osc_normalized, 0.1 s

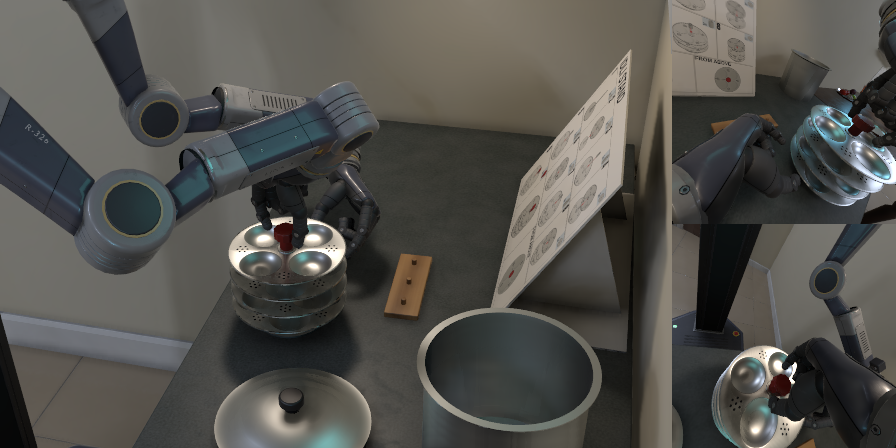R 410 76 150, 0 0 -100, -82 57 0, 30, tips 15 16 124, 15 77 126, 7 44 74, -10 41 66, -22 39 59. L 455 178 61, -32 -80 -50, -93 37 0, 33, tips 15 -14 124, 15 -80 126, 6 -44 74, -10 -41 66, -21 -39 60. Base. Camera 719 -976 884, -18 81 -55, 98 20 -3

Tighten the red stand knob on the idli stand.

[0.000, 0.000, 0.000, 0.000, 0.000, 0.000, 0.40, -0.001, 0.006, 0.000, -0.009, -0.003, 0.000, 0.000, 0.000, 0.000, 0.000, 0.000, 0.000, 0.000, 0.000, 0.000, 0.000, 0.000, 0.000, 0.000, 0.000, 0.000, 0.32, 0.000, 0.000, 0.000, 0.000, 0.000, 0.000, 0.000, 0.000, 0.000, 0.000, 0.000, 0.000, 0.000, 0.000, 0.000, 0.000, 0.000, 0.000]
